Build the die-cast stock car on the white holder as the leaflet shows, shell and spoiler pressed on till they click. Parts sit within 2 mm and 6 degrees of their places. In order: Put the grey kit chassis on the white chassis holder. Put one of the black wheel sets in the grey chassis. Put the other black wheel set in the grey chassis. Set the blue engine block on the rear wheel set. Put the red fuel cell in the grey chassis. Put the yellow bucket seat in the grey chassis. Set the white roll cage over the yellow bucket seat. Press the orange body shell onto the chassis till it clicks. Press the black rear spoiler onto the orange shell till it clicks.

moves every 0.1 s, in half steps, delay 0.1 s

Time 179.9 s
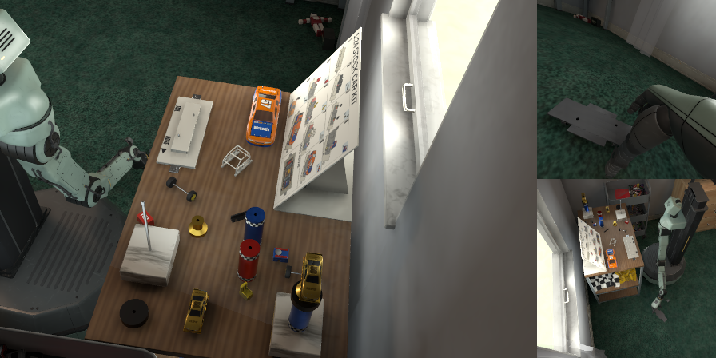C551 R431953620493597525595499531070t520494648i520613650m508553589r487548580e387860519

R502512501501498498500t500505499i500490500
R500510500501498498500t499502498i499496500
R500510500500498500500t499505499i499496500
R500510500500498500500t500508500i500498500
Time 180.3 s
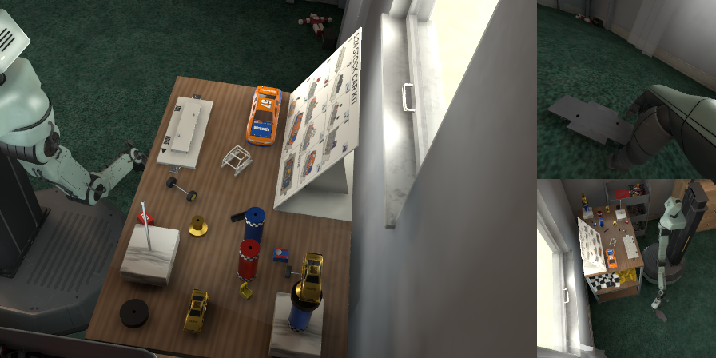C551 R431956621493597525595498533055t520503649i520602650m508553589r487548580e387860520

R500508500t500501500
R500508500500498500500t500505500i501493500m500500498r500500498
R500506500t500501500i500499500m501500500r500501500
R500506500t500503500m500500501r500500501
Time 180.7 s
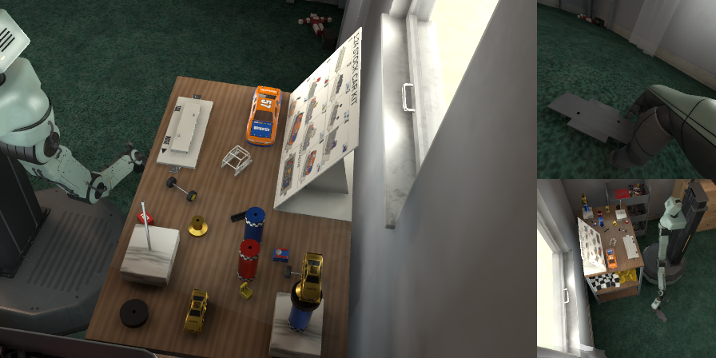C551 R431958621493597525594498534049t520508649i520599650m508553589r487548579e388859522

R500506500t500501500i500501500m500500501r500500501
Rt500504500i500502500
R500506500500500497500t501505500i500501500
hold
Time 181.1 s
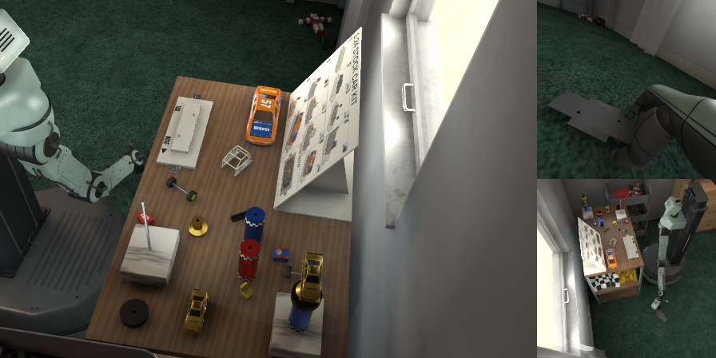C551 R431958621492597525594499534047t519509649i520598650m508553590r487548580e388859522

R500504497501500498500t501506500
Rt502507500
Rt502507500
hold
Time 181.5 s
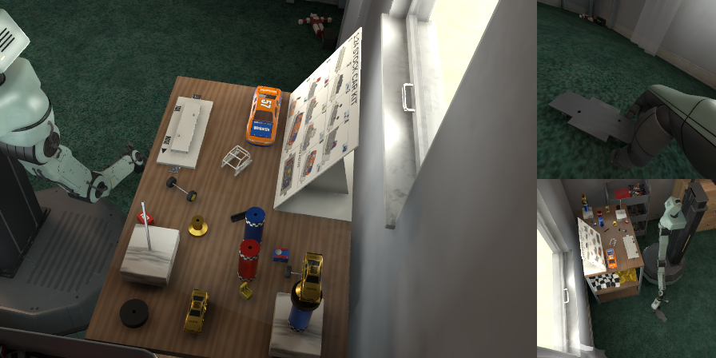C551 R431958621492597525594499535047t519510649i520599650m508553589r487548580e388859522

Rt502508500
Rt501505500i500499500
R501500498501502496500t500506500i500496500
R500496500502502494500t500506500
R500496500502502494500t499506500i500495500
Rt500505500i500495500
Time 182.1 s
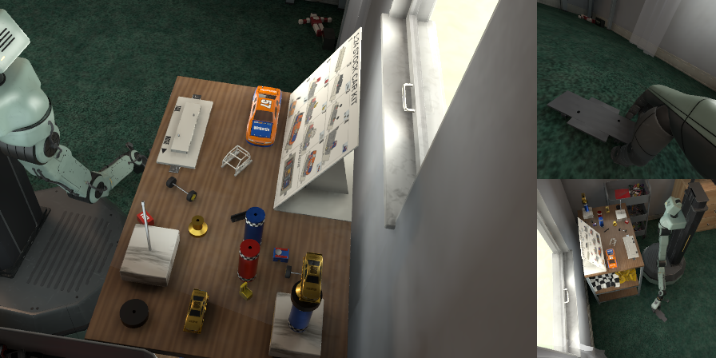C551 R431958621494597525594497534041t520515649i520596650m508553589r487548580e388859522

Rt500504500i500495500
Rt500504500i500495500
Rt500504500i500495500
Ri500494500
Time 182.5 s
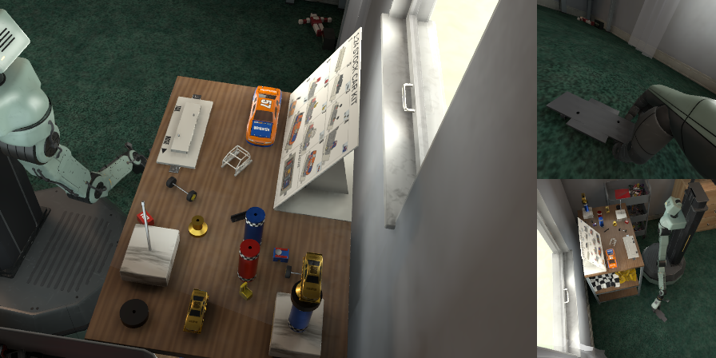C551 R431958621496597525594496534033t519520649i520591650m508553589r487548580e387859522

Rt500501500i500497500
Rt501507499i501492498m500500498r500500498
Rt501514498i502487497m500500496r500500496
Rt501516497i502485497
Rt501516497i502485497m500500496r500500496
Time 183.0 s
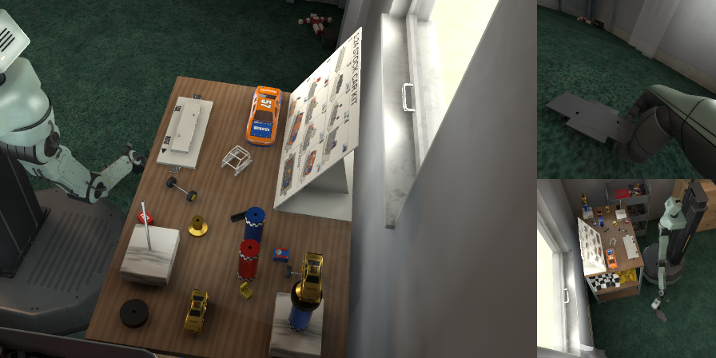C551 R431958621496597525594495534030t520522649i520588650m508553587r487549577e387859522

Rm500500496r500500497
R500498500m500500496r500500497
R500480500m500500496r500501497
R500460500
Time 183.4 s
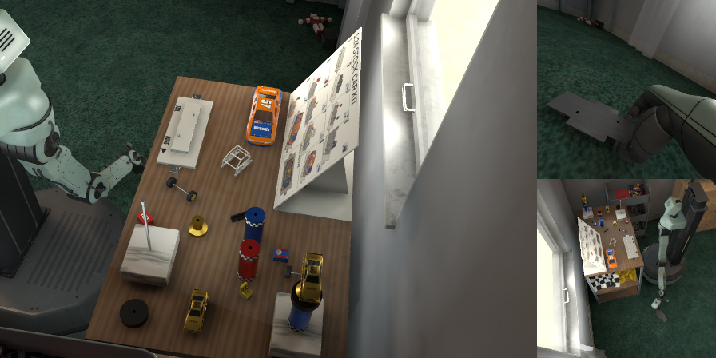C551 R431957621496597525594496534029t520523648i520588650m508553582r487549573e387859522

R500442500498498499500m500500496r500501497
R503432500496496499500
R508430499488494496500m500501497r500501497
R515434496479490492500
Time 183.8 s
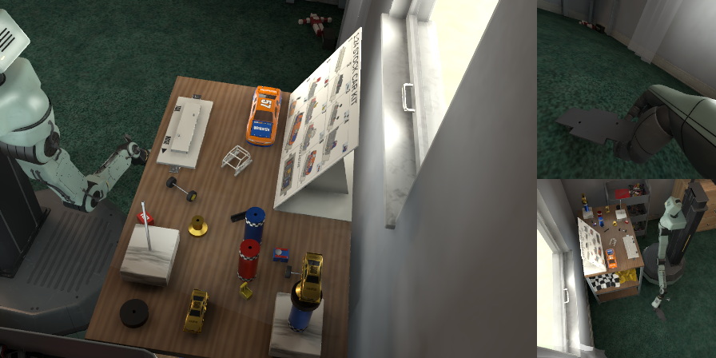C551 R432944620496597523593496535029t520523648i520588650m508553578r487550570e385862515

R517440497472486488500
R517450497469486485500m500501499r500501499
R520458497470486484500
R520462497470486484500
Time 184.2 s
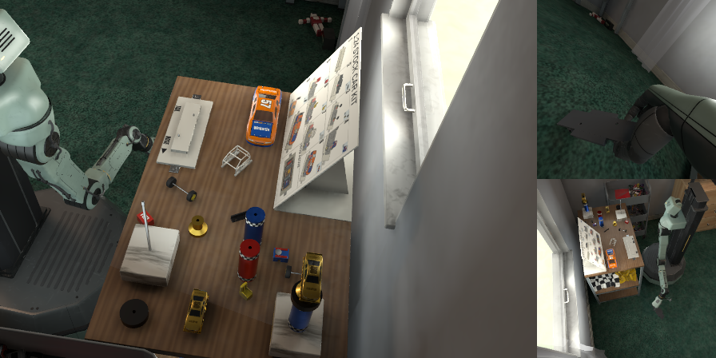C551 R435932618504600502589495545029t520523648i520588650m508554576r487551568e386861517

R521464495470484484500
R525466493471482482500
R526470491472480480500
R523472492472480480500
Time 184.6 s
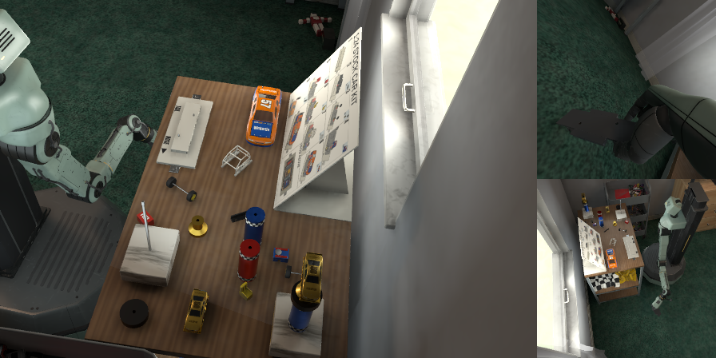C551 R441924616518597482582495557029t520523648i520588650m508555576r486551568e387859522

R521476491475482480500
R522480489476482478500
R524484487476480478500
R524486487477480477500
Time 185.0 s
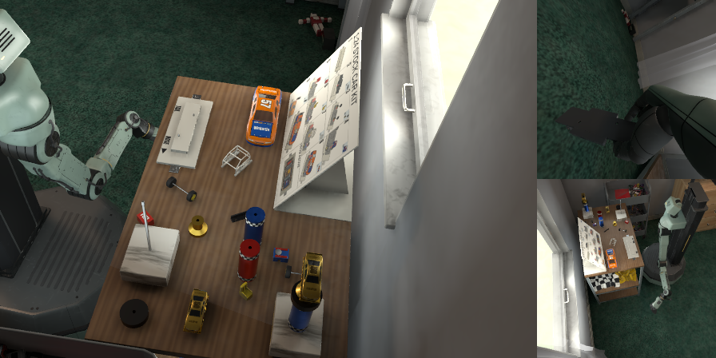C551 R446919613534589469573496568029t520523648i520588650m508555576r486551568e387858524

R524488487478482475500
R524492487478482475500
R522496486478482475500
R522498486480480473500
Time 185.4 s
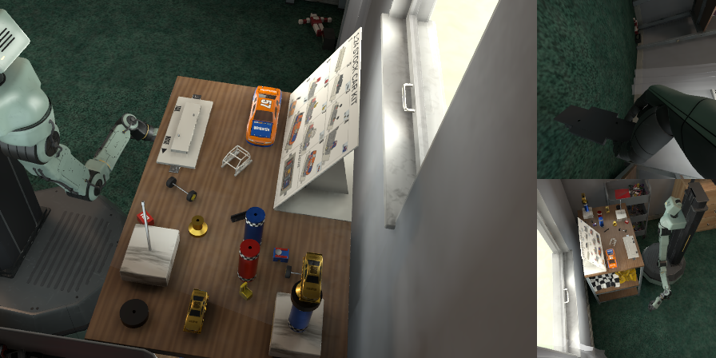C551 R453916610557572460560497580029t520523648i520588650m508555576r486551568e386858524

R522500486482480473500
R522502486483482471500
R522504486483482471500
R522506486485482470500
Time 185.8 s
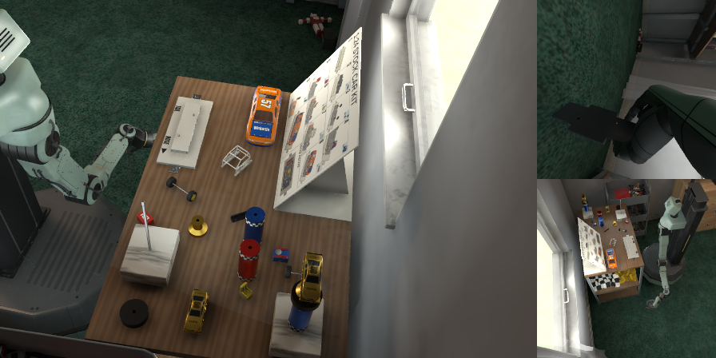C551 R459915607576552461547497588029t520523648i520588650m508555576r486551568e385860520

R520508485485484470500
R519508487486486468500
R516506487487488466500
R511506491487490469500
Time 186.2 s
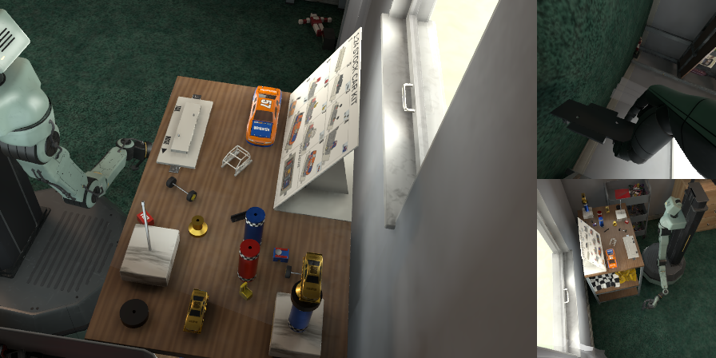C551 R464916604590528466536498593029t520523648i520588650m508555576r486551568e385861518

R508504496493494483500
R503502500497498493500
hold
hold
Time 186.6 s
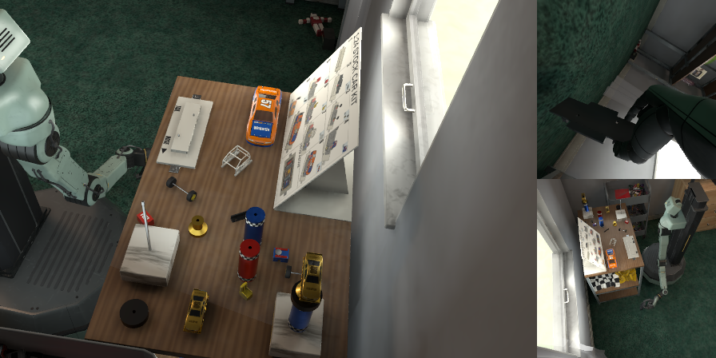C551 R466916603594516468532499595029t520523648i520588650m508555576r486551568e386860520

hold
R514506498500498503500
R528516498
R532522496500500503500
R528520498
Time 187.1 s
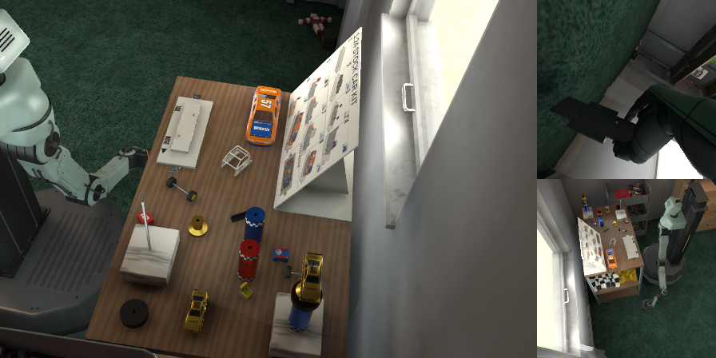C551 R469918603594517469532499595029t520523648i520588650m508555576r486551568e387860520

R509518501
R490514508
R473512510
R466508513
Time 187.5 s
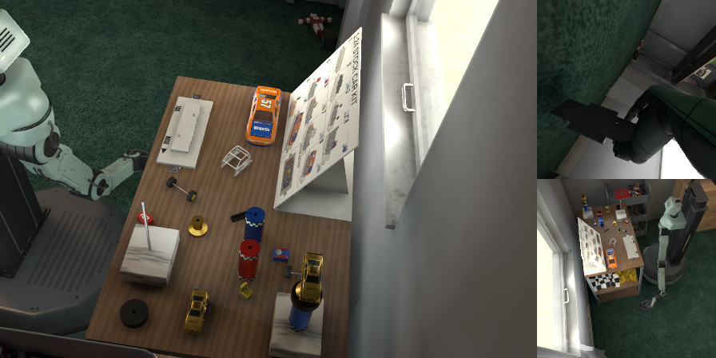C551 R471921603593518469532499595029t520523648i520588650m508555576r486551568e389858525

R464506514500500503500
R465508512
R465510512502500504500
R465512512501500506500
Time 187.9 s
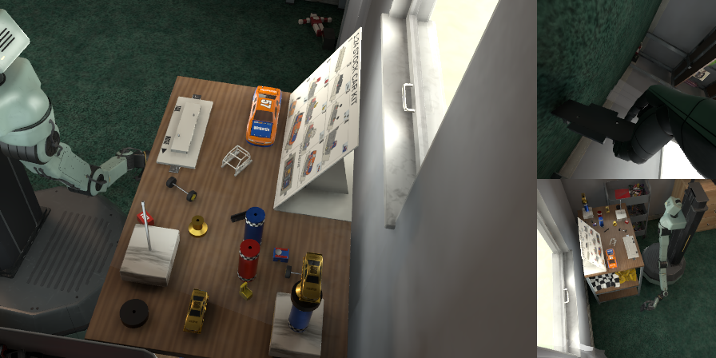C551 R464923606593519469532499595029t520523648i520588650m508555576r486551568e387856528

R466512513501500506500
R466514513502500504500
R468514511503500507500
R468516511505500511500
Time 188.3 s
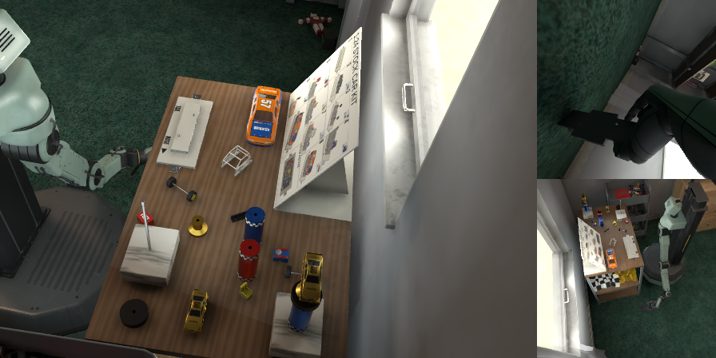C551 R456927609593522470531499595029t520523648i520588650m508555576r486551568e384855532

R469518513504500512500
R471520514504500512500
R473520510505500513500
R474522509506500516500
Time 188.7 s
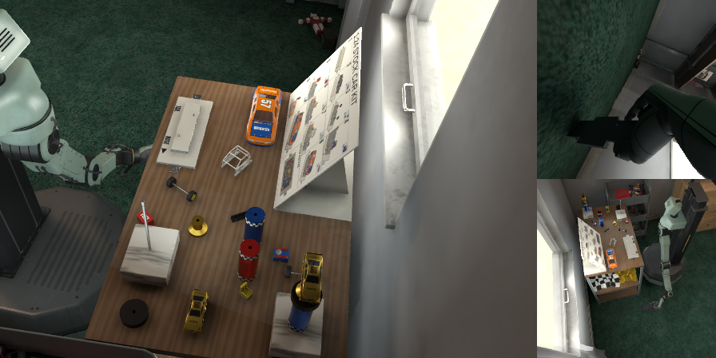C551 R449931612591530470531499595029t519523648i520588650m508555576r486551568e382854534

R474524509506500519500
R477524508508500523500
R480526508509500529500
R483526507513500531500
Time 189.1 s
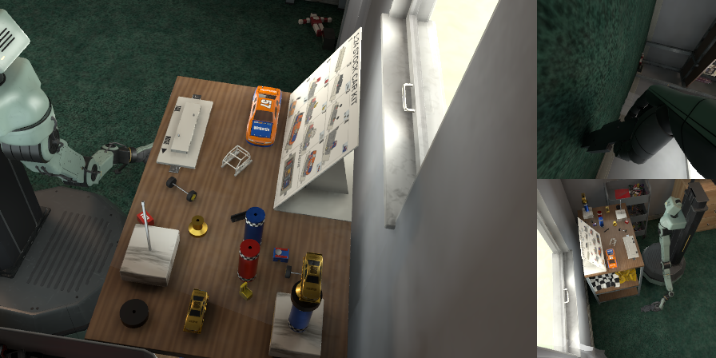C551 R443937614585544472532498595029t519523648i520588650m508555576r486551568e381854533

R487526505513500531500
R488526504511500532500
R490522503511500532500
R496518502513500531500
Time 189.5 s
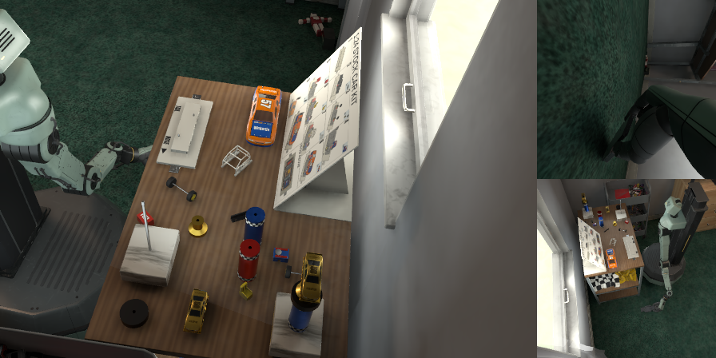C551 R439943615572565477533498594029t519523648i520588650m508555576r486551568e382857527

R497518500511500530500
R497518500511500530500
R500518500513500531500t501514498i501488498
R500520500513498531500
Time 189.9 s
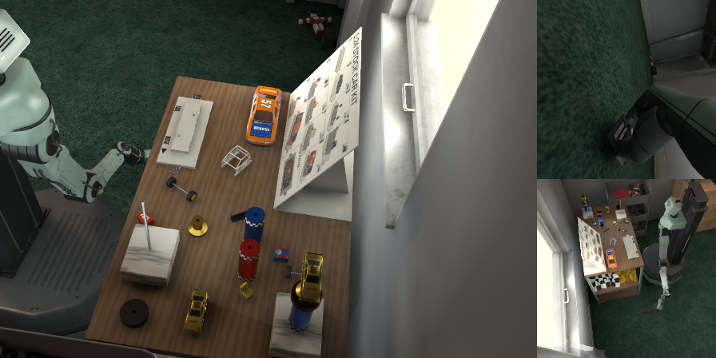C551 R437948616558580482533498594024t520526648i521583649m508555576r486551568e384860521

R500524500513498531500
R500528500511500530500t502515497i501487498
R501528498509500529500
R503524500509500526500
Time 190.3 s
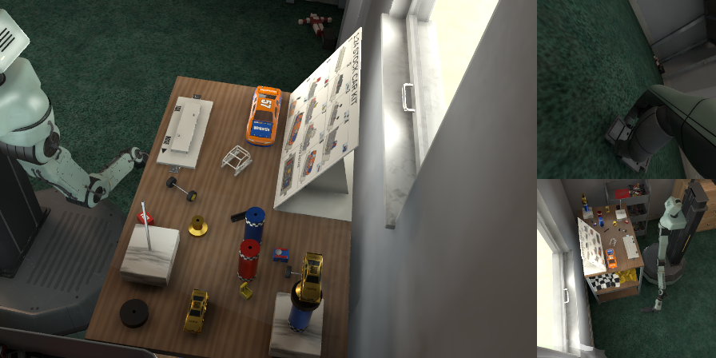C551 R436954616535593491533497594023t519527648i520583649m508555576r486551568e388860519

R501516498t503516497i502485497
R502504501502500504500t500508499i501492498
Rt501506500i501494499
Rt501507499i501493498
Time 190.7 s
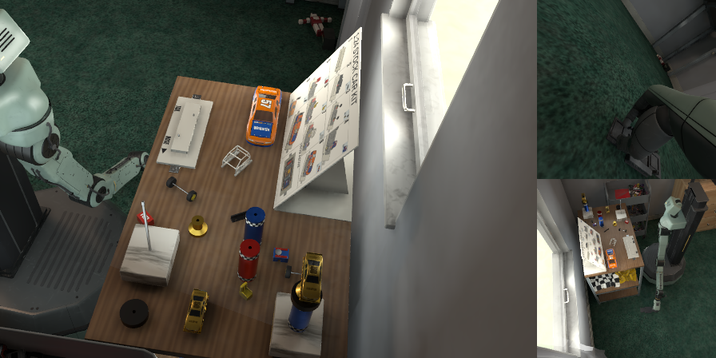C551 R436957617524597495534497594008t520537647i521573648m508554576r486551568e390860519

Rt501508498i501493498
R500506497
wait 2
R500496497500500500500t501505499i501496499m500499501r500500501
R500486497t500494501i499507501m500498504r500498505
R500486500t500482502i498520502m500500507r500499506
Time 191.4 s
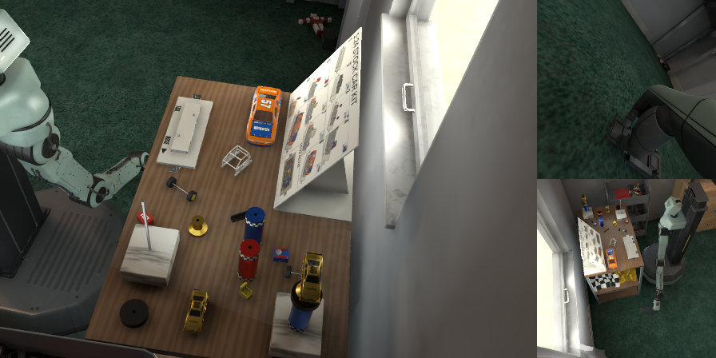C551 R436957616524597495534497594007t520537647i521573648m508554576r486551568e390860519

Rt500476502i498525502m500499508r500497509
Rt500482501r500498508
Ri500508500m500500507r500499506
Rm500500506
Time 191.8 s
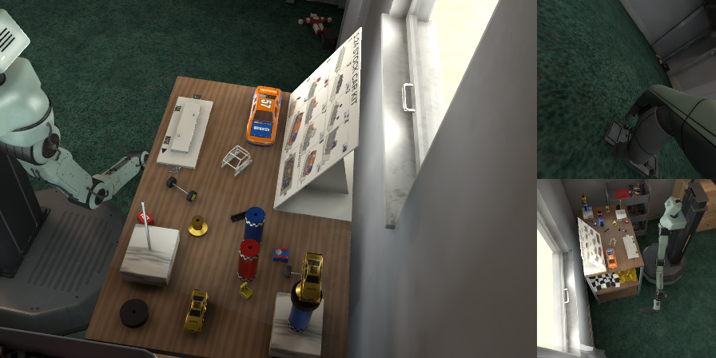C551 R436955616524597495534497594038t520517649i520595650m508552584r487548577e389860517

hold
hold
R501500498
R508502496500498503500
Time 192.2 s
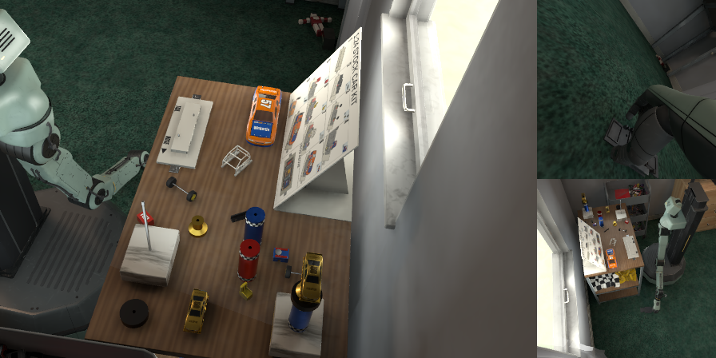C551 R436955616524597495534497594042t520514649i520597650m508552590r487549580e389860517

R513504492499496504500
R516508491499494504500
R516510491502494504500
R509510494
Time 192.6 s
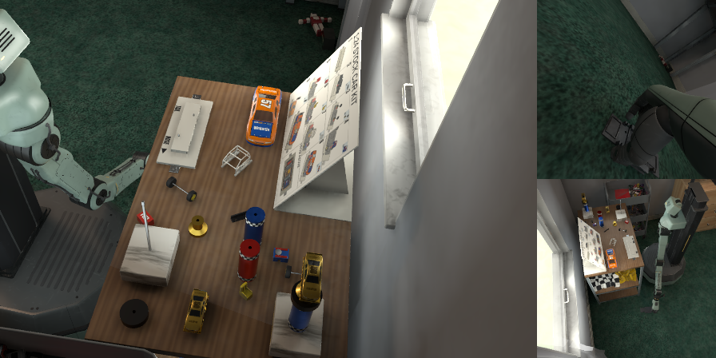C551 R439956615521598495531498595042t520514649i520597650m508552590r487549580e391860517

R502508497
R500504500
R500502500
hold
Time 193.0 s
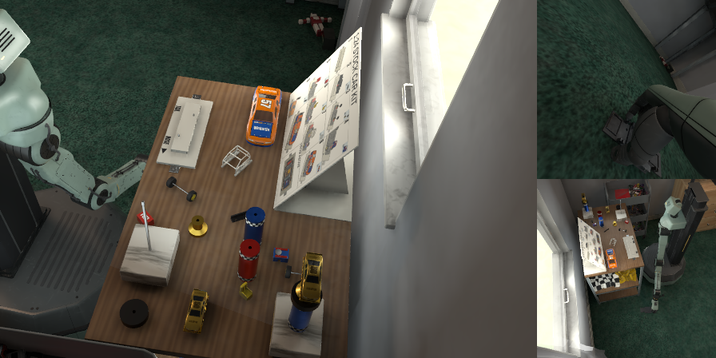C551 R439958614521598496530497595042t520514649i520597650m508552590r487549580e392860517

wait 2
Rt500504500i500497500
Rt500506500i500495500
R502502501
Rt500504500i500495500
R500500500t500504500i500495500
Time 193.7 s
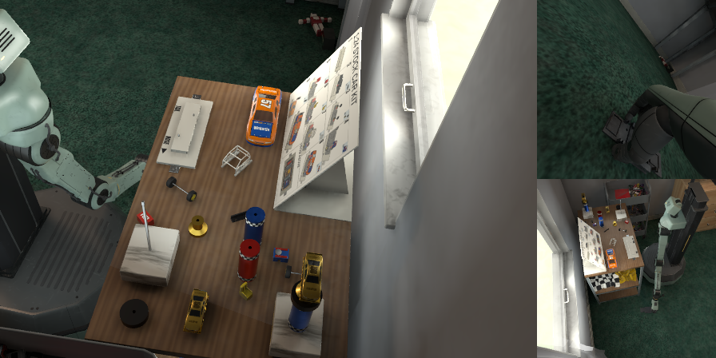C551 R439958614521598496530497595035t520519649i520593650m508552590r487549580e392860518

Rt500504500i500495500
Rt500504500i500498500
Rt500504499i500495499m500500499r500500499
Rt501512498i501487498m500500496r500500497
Rt501519496i502480496r500500496
R500492500498500499500t502520496i503480496m500500496
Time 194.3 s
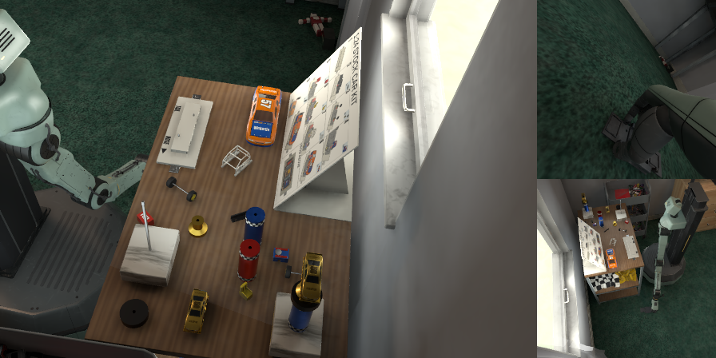C551 R439958614521598496530497595031t519521649i520589650m508552589r487549579e392860518

R500476500498500496500t502522496i503479495m500500496r500500497
R499462502497500493500i503478495m500500496r500500497
R499456502496500492500t501521496m500500496r500500497
R498454503496500492500m500500496r500501497
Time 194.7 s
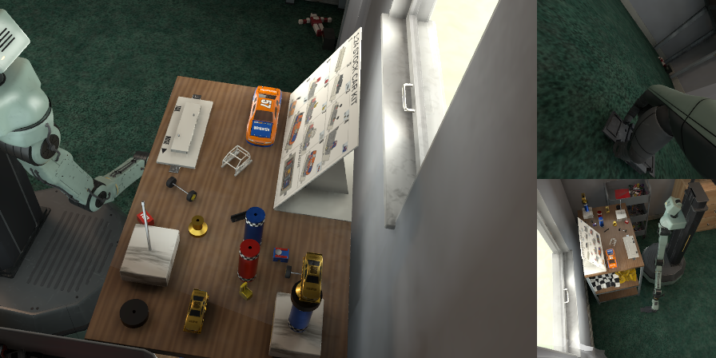C551 R439953614523597495530498595029t520522649i520588650m508553583r487549575e390861515

R498452503496500492500m500500496r500501497
R499456502496500492500
R500460503497500493500m500501497r500501497
R500472503497500493500
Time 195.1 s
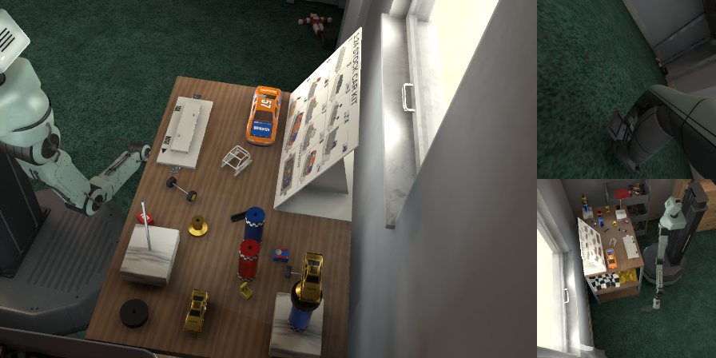C551 R439943615529595492530499595029t520522649i520588650m508553578r487550571e388862512

R499488502
Rm500501499r500501498
hold
hold
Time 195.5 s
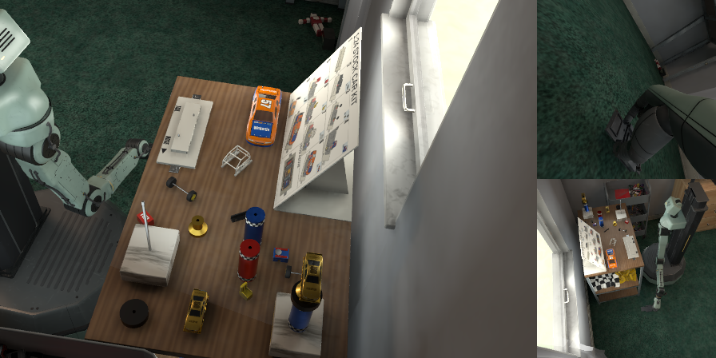C551 R439940615532594491530499595030t520522649i520588650m508554576r486551569e387862512

hold
R500498500
R500492500
R500486500e500488500
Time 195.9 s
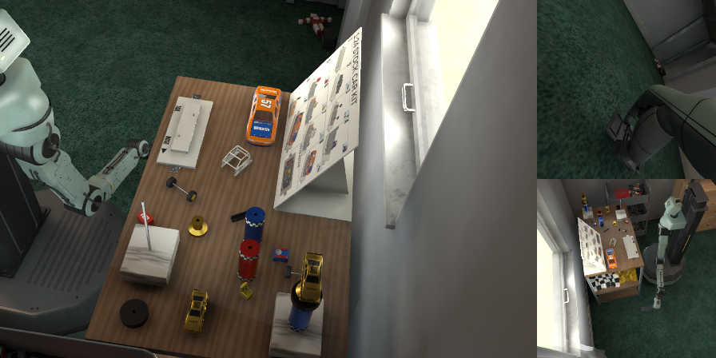C551 R439939615532594491530499595030t520522649i520588650m508554576r486551567e387862512

R500480500e502476501
R500474500e500470503
R500470500e500468500
R500464500e500464500
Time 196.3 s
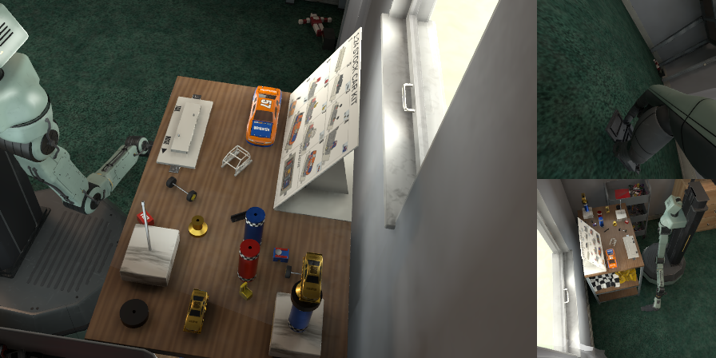C551 R439935615532594491530499595030t520522649i520588650m508554576r486551567e387858512

R500458500e500460500
R500452500e500460497
R500452500e500460497
R501456498e500460500
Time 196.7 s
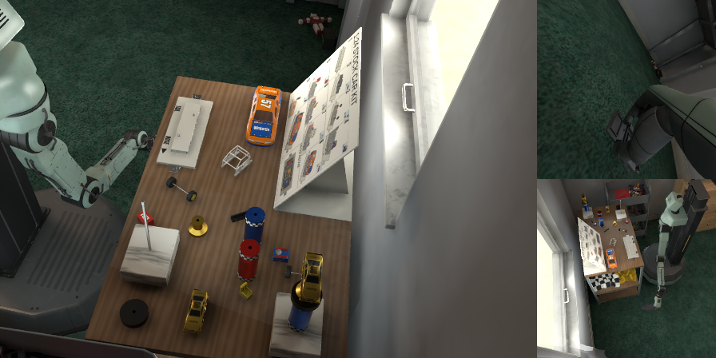C551 R439926615532594491530499595030t520522649i520588650m508554576r486551567e387850512

R500456500e500460500
R500458500e500460500
R500460500e500460500
R500460500e500460500
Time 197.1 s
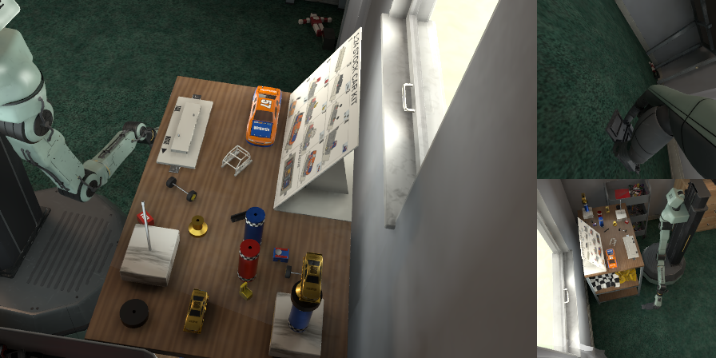C551 R439916615532594491530499595030t520522649i520588650m508554576r486551567e387841511

R500460500e500460500
R500460500e500460500
R500460500e500460500
R500462500e502460501
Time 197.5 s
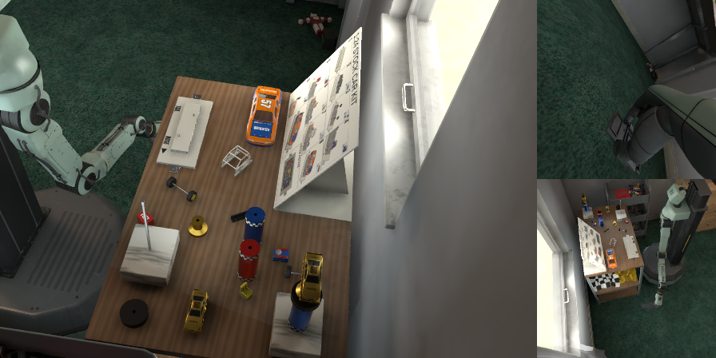C551 R439907615532594491530499595030t520522649i520588650m508554576r486551567e387832511

R500460500e500460500
R500458500e500460500
R500460500e500460500
R500462500e502460501
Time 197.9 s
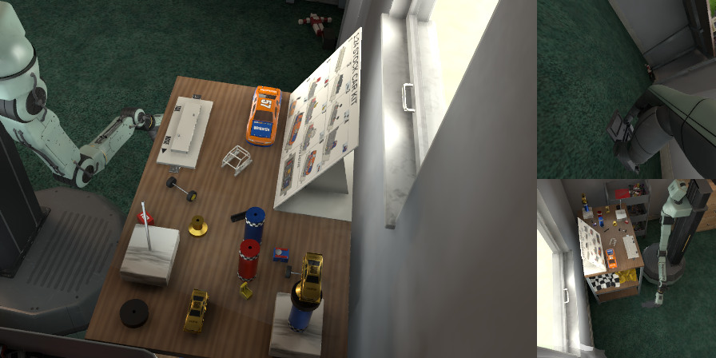C551 R439898615532594491530499595030t520522649i520588650m508554576r486551567e387823511

R500460500e502460501
R500456500e500460500
R500458500e500460500
R500460500e500460500
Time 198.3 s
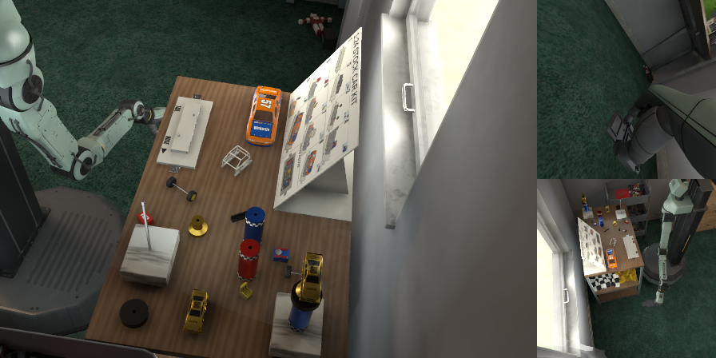C551 R439889615532594491530499595030t520522649i520588650m508554576r486551567e387814511

R500462500e500460500
R500462500e500460500
R500462500e500460500
R500458500e500460500
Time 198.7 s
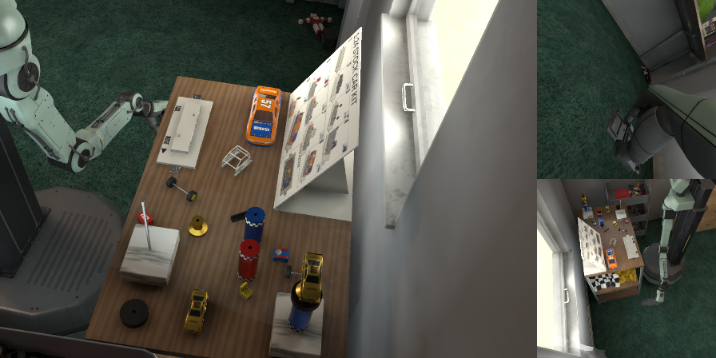C551 R439881615532594491530499595030t520522649i520588650m508554576r486551567e387806511

R500458500e500460500
R500460500e500460500
R500460500e500460500
R500458500e500460500
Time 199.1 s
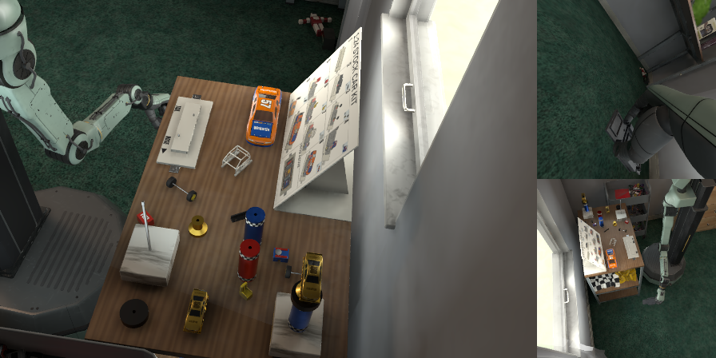C551 R439873615532594491530499595030t520522649i520588650m508554576r486551567e387797511

R500460500e500460500
R500462500e500460500
R500462500e500460500
R500458500e500460500
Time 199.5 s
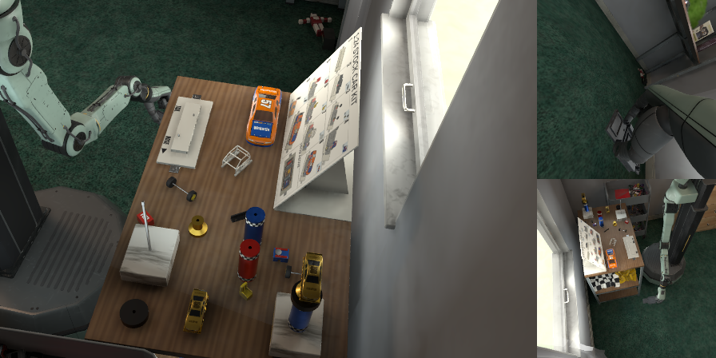C551 R439863615532594491530499595030t520522649i520588650m508554576r486551567e387788511

R500456500e500460500
R500458500e500460500
R500462500e500460500
R500462500e500460500
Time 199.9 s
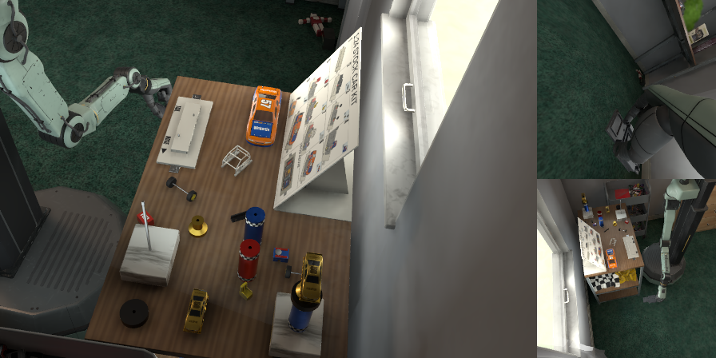C551 R439854615532594491530499595030t520522649i520588650m508554576r486551567e387779511

R500460500e500460500
R500458500e500460500
R500462500e500460500
R500470500e500460503
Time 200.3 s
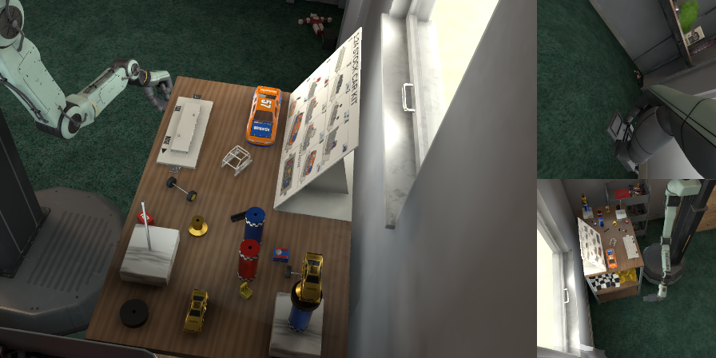C551 R439847615532594491530499595030t520522649i520588650m508554576r486551567e387770511

R500478500e500464503
R501482498e502476501
R500488497e500490500
hold
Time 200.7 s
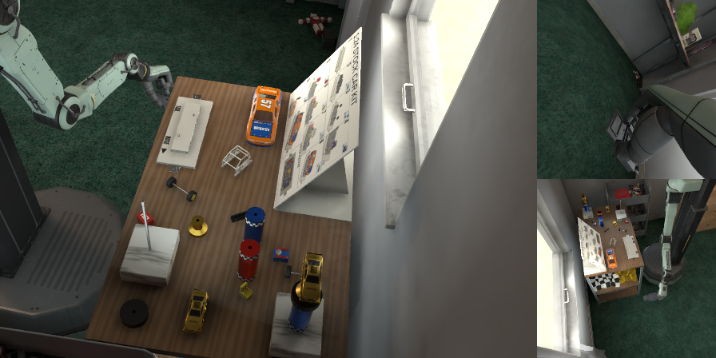C551 R439840615532594491530499595030t520522649i520588650m508554576r486551567e387763512

R499498502
hold
R500498500
hold
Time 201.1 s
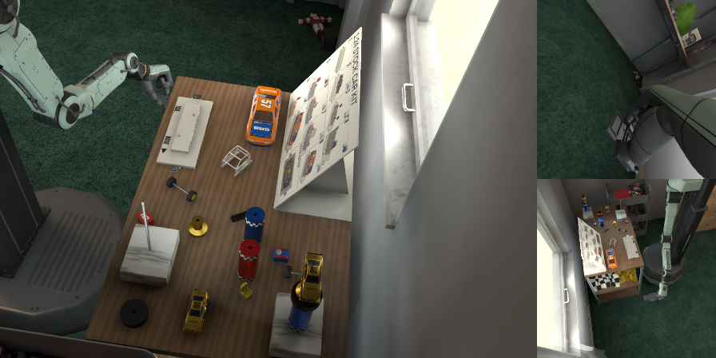C551 R439840615532594491530499595030t520522649i520588650m508554576r486551567e387762512

hold
R500494500
R500484500e500486500
R500474500e502472501
